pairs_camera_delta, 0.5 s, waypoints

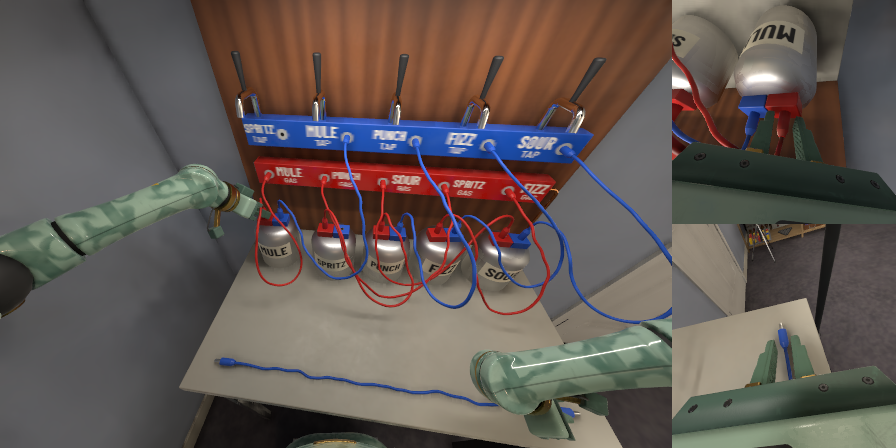R 437 360 439, 79 51 34, -13 68 -72, 21. L -214 -33 648, 33 21 92, -84 -37 39, 27. Base. Camera 616, 0 -72 -69

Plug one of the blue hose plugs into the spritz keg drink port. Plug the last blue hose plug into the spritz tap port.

R: position x=+0 y=+0 z=+0 | L: position x=-10 y=-7 z=-23 | base forward=+0 left=+0 turn_left=+0.0
